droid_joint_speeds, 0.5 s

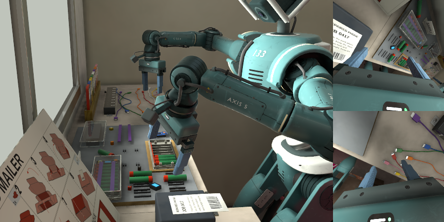R joints 115 77 -108 106 -83 94 -14, 403 -401 133, 0 0 -100, 67 -74 0, 70. L joints 50 76 -33 107 101 -90 54, 430 344 155, 19 -37 -91, 40 -82 42, 110. Torso joints 361. Base. Camera 517 1170 485, -10 -96 -27, -99 11 0

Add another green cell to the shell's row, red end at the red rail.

[0.00, 0.00, 0.00, 0.00, 0.00, 0.00, 0.00, 0.37, 0.65, -0.48, -0.70, -0.17, -0.10, -0.18, 1.30, 0.00, 0.002, 0.000, 0.000, 0.000]
